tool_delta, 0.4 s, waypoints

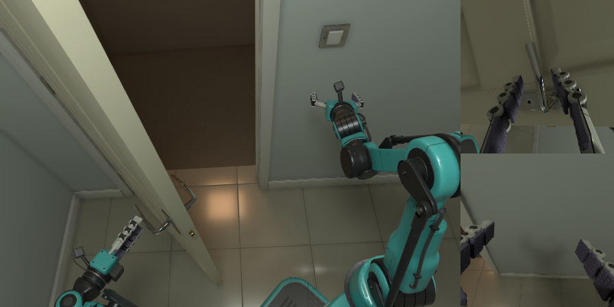R 282 915 722, 7 53 85, 100 0 -9, 116. L -340 959 302, 41 29 86, 22 -95 21, 45. Camera 1990, -6 87 49, 100 7 0

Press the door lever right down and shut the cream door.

R500500500500500501501 L499499532500500500490
